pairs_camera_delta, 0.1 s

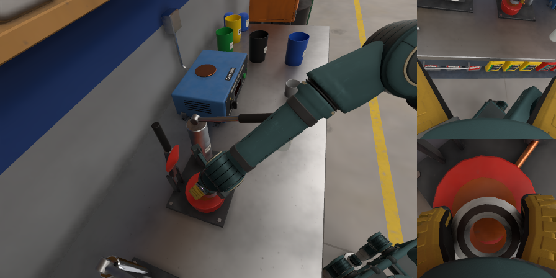R -8 131 607, -22 32 92, 71 -59 37, 61. L 422 237 -55, -63 6 77, 48 -75 45, 87. Camera 655, -11 -62 -77

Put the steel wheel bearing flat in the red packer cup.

R: position x=-2 y=+0 z=+2 grip=-10 | L: position x=+0 y=+0 z=+0 grip=+1
